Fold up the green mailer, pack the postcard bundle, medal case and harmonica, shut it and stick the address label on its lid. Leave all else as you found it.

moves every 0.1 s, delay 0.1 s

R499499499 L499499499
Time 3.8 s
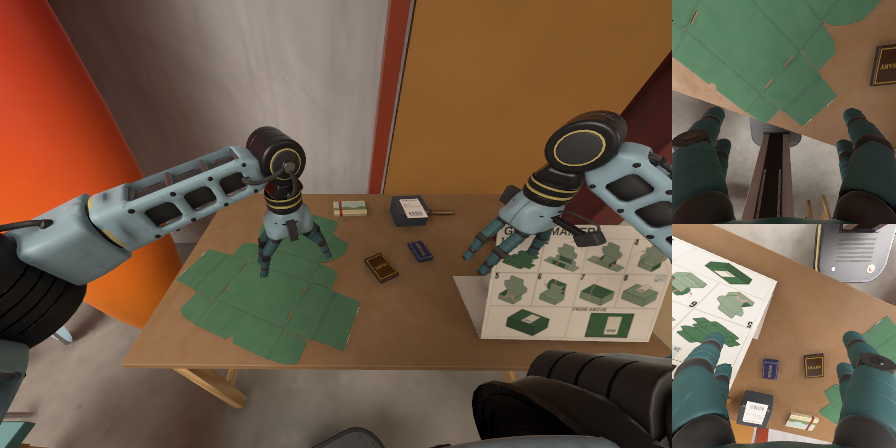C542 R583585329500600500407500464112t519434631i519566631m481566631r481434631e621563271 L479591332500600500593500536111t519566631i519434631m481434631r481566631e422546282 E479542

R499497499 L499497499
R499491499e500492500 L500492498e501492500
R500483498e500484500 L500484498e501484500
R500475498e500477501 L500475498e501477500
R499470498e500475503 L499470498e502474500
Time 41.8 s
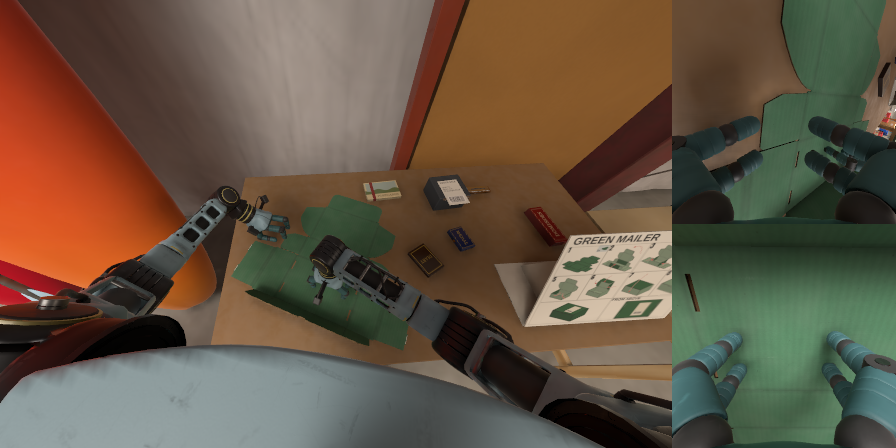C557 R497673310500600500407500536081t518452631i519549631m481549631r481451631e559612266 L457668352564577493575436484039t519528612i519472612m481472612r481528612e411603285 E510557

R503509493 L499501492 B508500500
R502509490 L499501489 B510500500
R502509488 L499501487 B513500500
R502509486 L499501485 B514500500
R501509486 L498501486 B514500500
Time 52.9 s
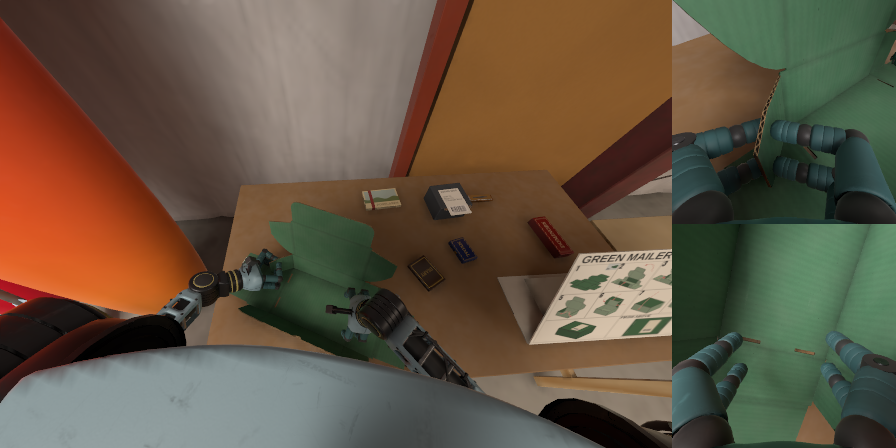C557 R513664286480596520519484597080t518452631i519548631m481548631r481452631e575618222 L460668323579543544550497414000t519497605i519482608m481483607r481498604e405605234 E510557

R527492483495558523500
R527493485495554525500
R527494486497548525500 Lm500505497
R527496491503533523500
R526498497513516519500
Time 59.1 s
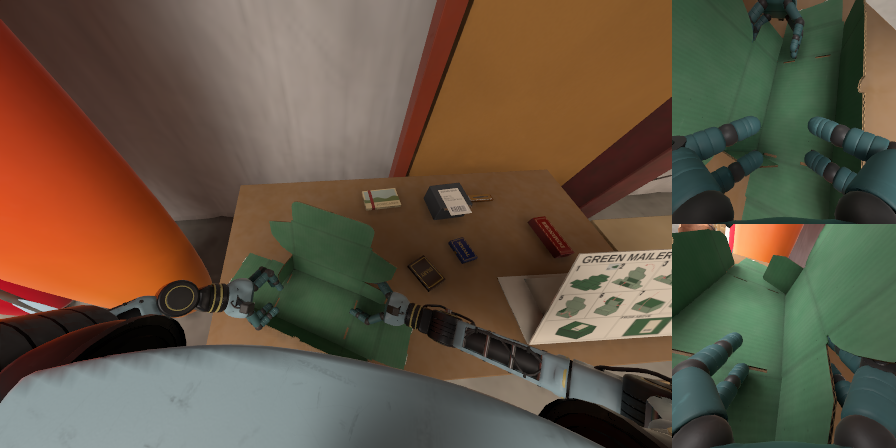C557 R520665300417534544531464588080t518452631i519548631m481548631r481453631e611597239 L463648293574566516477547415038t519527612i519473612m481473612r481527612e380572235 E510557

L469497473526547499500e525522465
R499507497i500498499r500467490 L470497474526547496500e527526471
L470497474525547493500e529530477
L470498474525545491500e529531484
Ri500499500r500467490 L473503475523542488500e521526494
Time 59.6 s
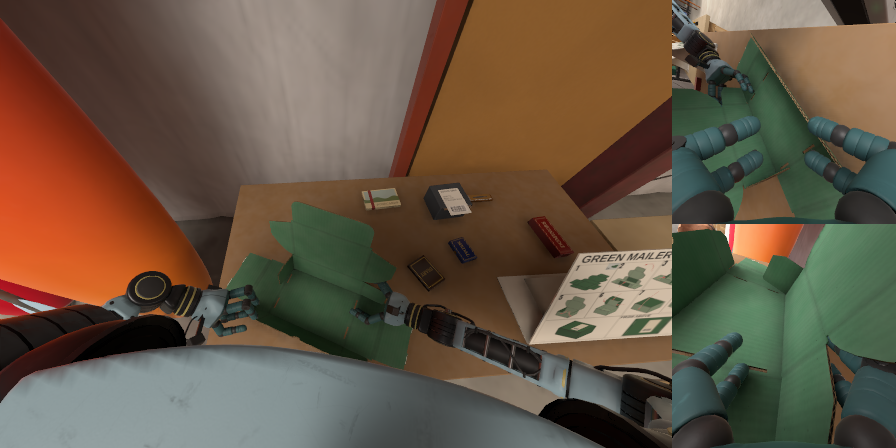C557 R519665300417534544531464588079t518452631i519548631m481548631r481453631e610597240 L450647281576564489436571471038t519527612i519473612m481473612r481527612e391581219 E510557

L477512478520536488500e509518504
Rr500466489 L485530487514525490500e502517514
L492544498508514494500e502521521
L501538519503504498500
Rr500466489 L508521537501498500500
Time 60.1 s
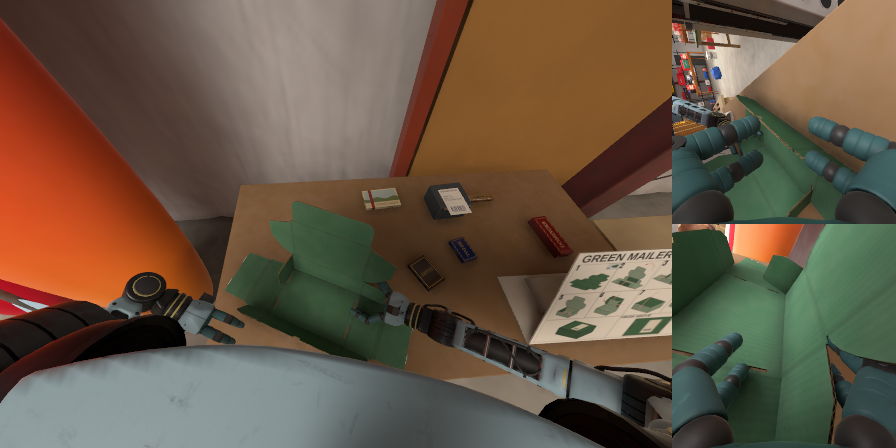C557 R520665300417534544531463588080t518452631i519548631m481548631r481453631e611597240 L442654273576558471445581520038t519527612i519473612m481473612r481527612e397590220 E510557

Ri500499501 L517506546500495501500
Rr500465489 L524501546500493501500
L530500544501491501500
L535500541501491500500
L539499536
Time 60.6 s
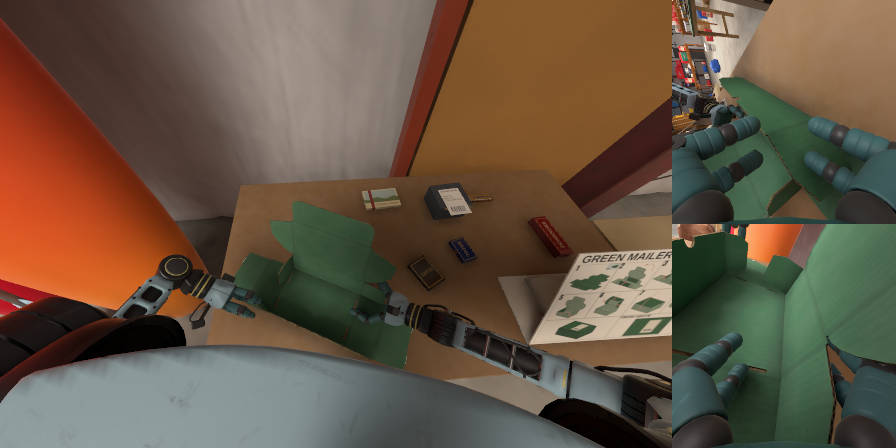C557 R520665300417533544532464588080t518452631i519548631m481548631r481453631e611597239 L449660291577558475444581517038t519527612i519473612m481473612r481527612e399600233 E510557

L542499527501497500500
Rr500465488 L541499514
L537499500
L528499485
Ri500498500 L518499474500499500500
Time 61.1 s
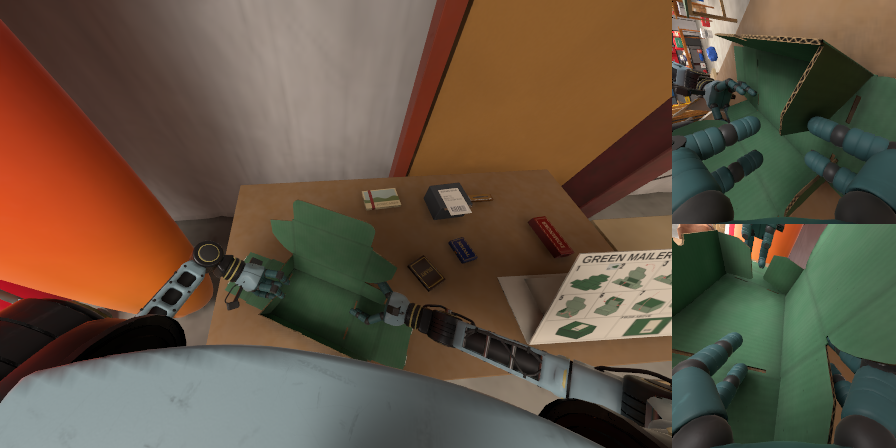C557 R519665300417533544532464588080t518452631i519548631m481548631r481452631e610597239 L466660301578559480443581515038t519527612i519473612m481473612r481527612e405607241 E510557

L509500468500498500500
L502500467500497499500
L497500467500496499500
L493498469500496500500
L489492474501500503500
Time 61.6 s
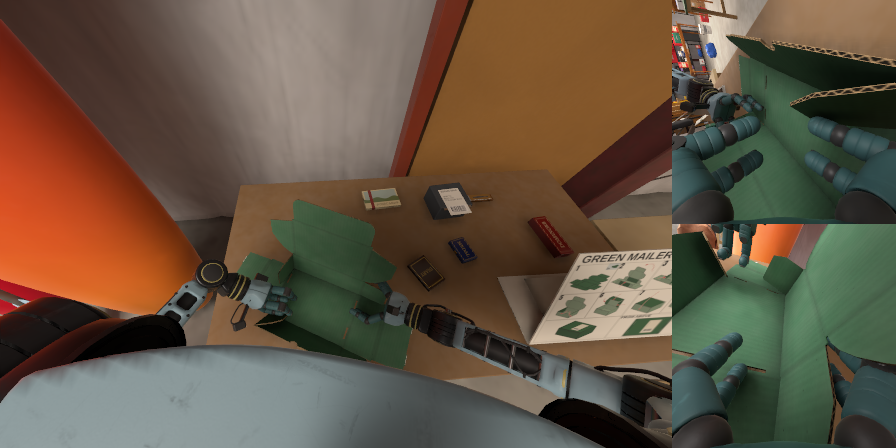C557 R519665300417533544532464588080t518452631i519548631m481548631r481452631e610597239 L471660289579559482443581513038t519527612i519473612m481473612r481527612e405603230 E510557

L485485480502505506500t500501501
L482481484503509508500
L481479485502511509500
L481478485502512509500e485482497
L483479486502511508500e487483498
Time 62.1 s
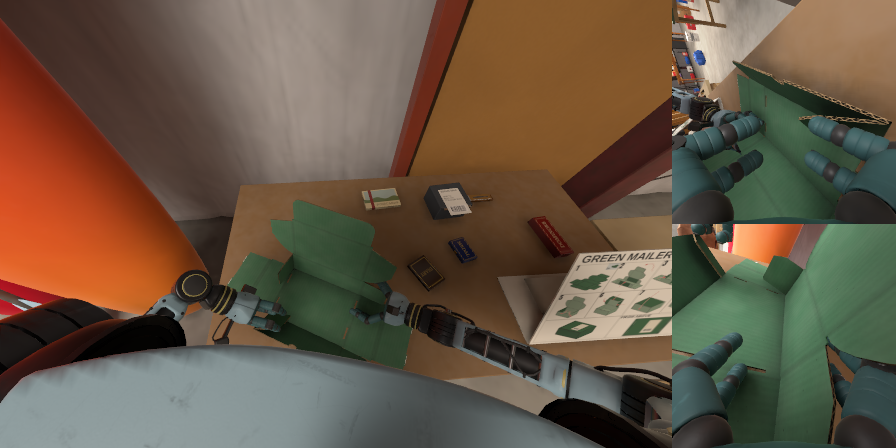C557 R519665300417533544532464588080t518452631i519548631m481548631r481452631e610597239 L464654280572566480437575519039t519528612i519473612m481473612r481527612e399595223 E510557

L488486490501508506500t500499499
hold
L498498498
hold
hold
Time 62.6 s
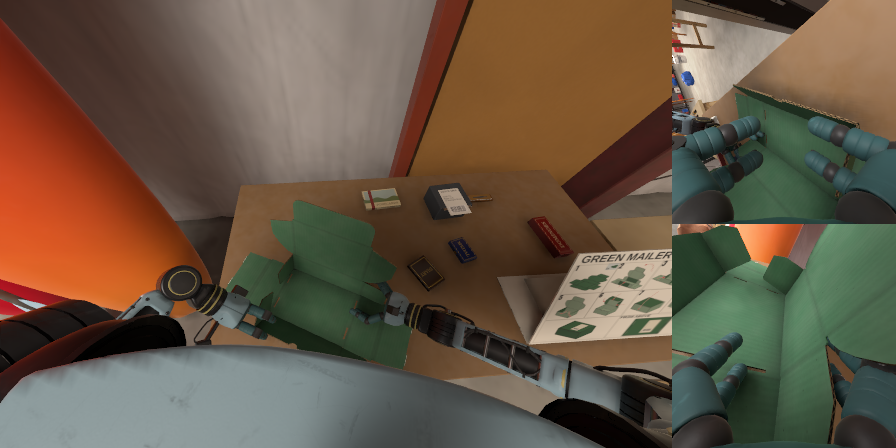C557 R519665300417533544532464588080t518452631i519548631m481548631r481452631e610598239 L460649276564572474433569527038t519527612i519473612m481473612r481527612e396590222 E510557

hold
hold
L498500499
L497500499
hold
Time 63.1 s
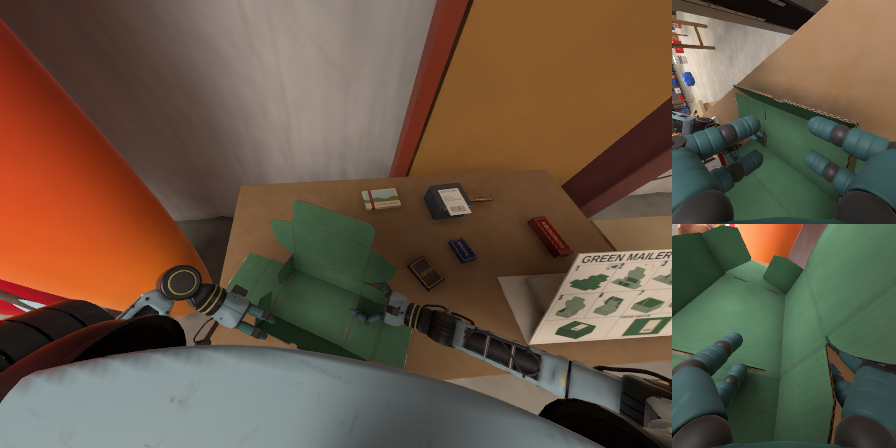C557 R519665300417533544532464588080t518452631i519548631m481548631r481452631e610598239 L459649276564572473433569527038t519527611i519473612m481473612r481527612e396590222 E510557

hold
hold
L492505481
L486512465
Rr500466489 L485521463
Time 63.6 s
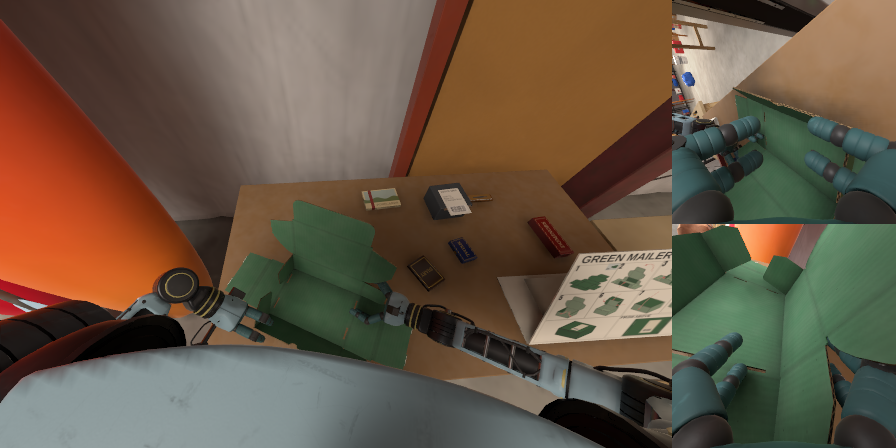C557 R519665300417533544532464588080t518452631i519548631m481548631r481452631e610598239 L458650273564572474433570527038t519527611i519473612m481473612r481527612e396589221 E510557

L490527475
L497528492500501500500
L501524505
Ri500499499r500467489 L505514515
L508505520
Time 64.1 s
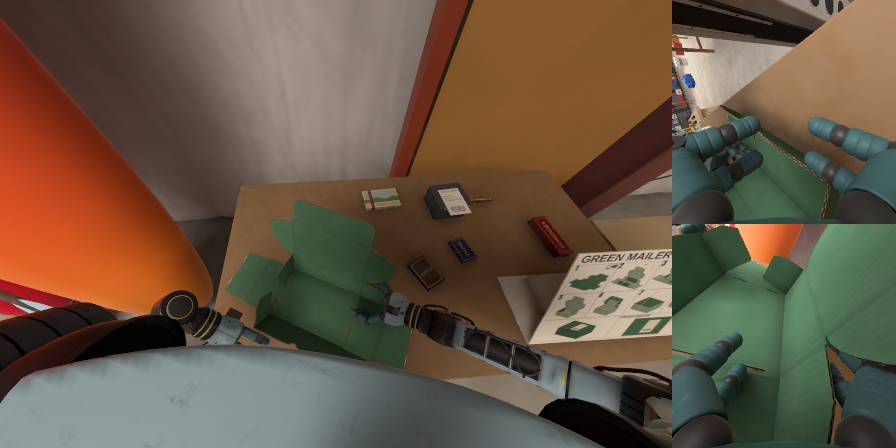C557 R519665300417533544532464588080t518452631i519548631m481548631r481451631e610598239 L455660266565571473434570527038t519527611i519473612m481473612r481527612e398587216 E510557

L509499523
Ri500499500 L510497524
L508497520
L505495513
Ri500499501r500468489 L502485505e500500499
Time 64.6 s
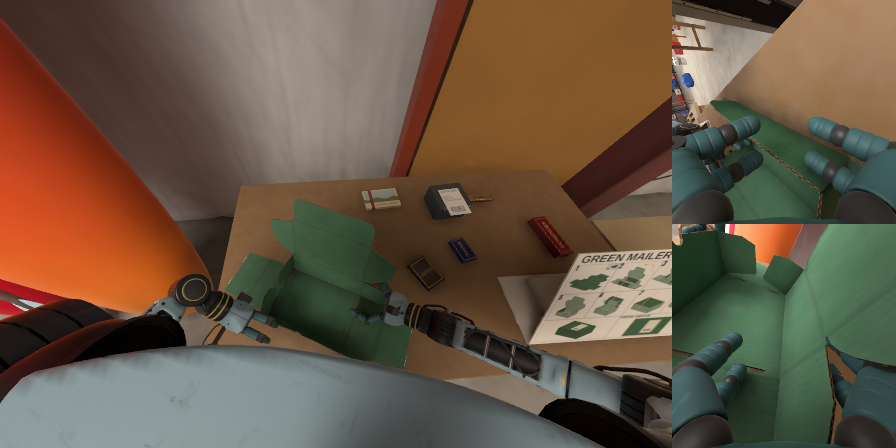C557 R519665300417533544532464588080t518452631i519548630m481548631r481451631e610598240 L459660276564572473434570527038t519527611i519473612m481473612r481527612e398593224 E510557

L499474499501500501500
L498470502502500505500
L498474509505500510500r500500499
Rr500468490 L499483522507500518500
L499492534510500525500
